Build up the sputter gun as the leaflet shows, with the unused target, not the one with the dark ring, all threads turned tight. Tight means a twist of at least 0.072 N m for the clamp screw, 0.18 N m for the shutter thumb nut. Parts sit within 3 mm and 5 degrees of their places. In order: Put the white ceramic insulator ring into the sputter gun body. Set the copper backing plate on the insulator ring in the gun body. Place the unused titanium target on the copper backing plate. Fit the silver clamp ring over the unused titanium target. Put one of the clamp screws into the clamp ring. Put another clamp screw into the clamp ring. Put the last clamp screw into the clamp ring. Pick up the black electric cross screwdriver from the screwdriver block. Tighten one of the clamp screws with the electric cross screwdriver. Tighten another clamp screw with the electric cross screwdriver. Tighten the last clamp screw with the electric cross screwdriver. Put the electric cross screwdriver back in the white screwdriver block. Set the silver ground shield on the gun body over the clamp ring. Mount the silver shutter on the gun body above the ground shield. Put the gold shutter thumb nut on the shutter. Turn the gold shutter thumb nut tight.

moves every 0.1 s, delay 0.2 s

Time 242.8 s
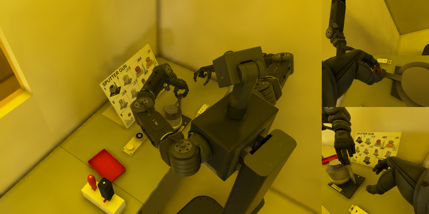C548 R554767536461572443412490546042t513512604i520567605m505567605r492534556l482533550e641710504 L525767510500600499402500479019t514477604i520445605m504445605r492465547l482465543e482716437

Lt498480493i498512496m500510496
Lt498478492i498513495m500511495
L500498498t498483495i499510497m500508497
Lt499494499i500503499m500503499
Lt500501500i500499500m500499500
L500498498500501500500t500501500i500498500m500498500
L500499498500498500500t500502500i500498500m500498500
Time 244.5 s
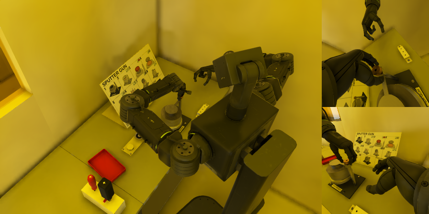C548 R554767536461572443412490546042t513512604i520567605m505567605r492534556l482533550e640710504 L525768509499600498473498404033t513483605i520438606m505438605r492466552l482467549e471705431

L500498499501452500500t500495500i500506500m500505500
L500499498500472501500t500495500i500506500
L500499498500489501500t500495500i500506500m500505500
L499500498500499501500t500496500i500506500m500505500
L499500498500519500500t500500499i500502500m500501500
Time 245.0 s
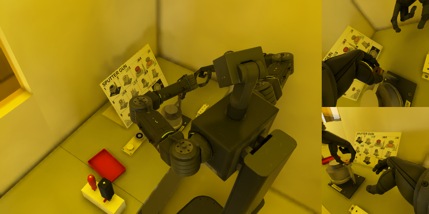C548 R554767536461572443412490546042t513512604i520567605m505567605r492534556l482533550e640710504 L525767510500600500541500409024t513479605i520443606m505442605r492466555l482467550e479712436

L499500498499542500500t501491497i499505498m500503498r500500499e478506484
L499500497499561500500t501482495i499509497m500507497r500500497l500500498
L499500497500567500500t501476492i498512496m500510496
L499498498502551499500i498514495l501500498
L499498499502529499500t496480493m500511496r500500498l501499498
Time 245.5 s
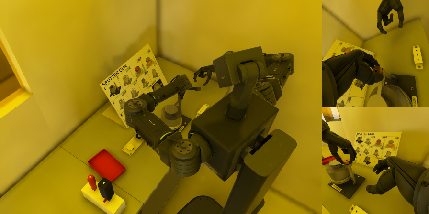C548 R554767536461572443412490546042t513512604i520567605m505567605r492534556l482533550e640710504 L525767510499600498497498400019t516476604i520444606m505444605r492466554l482467549e474714432

Lr500500498
Lt492480492r500500498l500500498
hold
Lt491479492m500508497r499500498l500500498
hold
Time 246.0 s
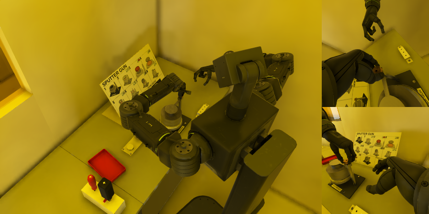C548 R554767536461572443412490546042t513512604i520567605m505567605r492534556l482533550e640710504 L525767510499600500463500407017t519475604i520445605m505446604r492466551l483467546e470713429

Lt495484495i499511497m500507498r500500498
Lt497494498i500504499m500503499r501500500
Lt500501500i500499500m501500500r501500501l500500501
Lt500501500m500499500
L501499498500500500500t499502500i499498500m500498500
L501499498500488500500t499502500i500498500m500498500
L501499498500473500500t498505500i500495500m500495500r500500501
L500499498500461500500t496505501m501494500r499500503l500501502
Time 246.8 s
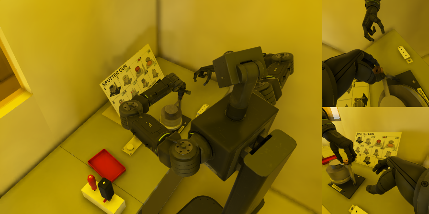C548 R554767536461572443412490546042t513512604i520567605m505567605r492534556l482533550e640710504 L525767510500600500463500407022t520478604i520443606m504444605r493466550l482467545e470713429

L500499499501457500500t493499500i500504499m501502500r499500505l500501505
L500499499501467500500t494495500i500506500
L500499499501480500500
Lt499495500i500505500m500505500r500500501
L499499498500499500500t500497499i500502499m500502499
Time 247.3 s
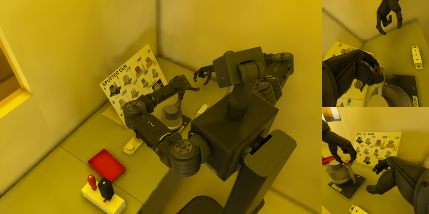C548 R554767536461572443412490546042t513512604i520567605m505567605r492534556l482533550e640710504 L525767510500600499508499400025t514480604i520443605m505442605r492466554l482468549e474715432

L500499498500511500500t502487497i499506498m499506498r500500498l500499498e496494499
L500499498500523500500t502479493i498510497m499510496l501500498
L500499498500533500500t502477492i498511497m499511496r500500497l501500498
L499499499501537500500t502477491i499513496m500512495l501500498
L499499499501528500500t500478492r500500498
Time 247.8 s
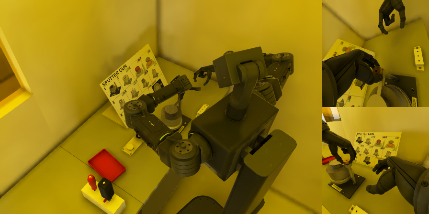C548 R554767536461572443412490546042t513512604i520567605m505567605r492534556l482533550e640710504 L525767510500600499505499400020t514477604i520444605m505444605r492466554l482467549e474714432

Lt497478492r500500498l500500498
Lt495478492m500509496r500500498l500500498
hold
Lt493478491r500500498l500499498
hold
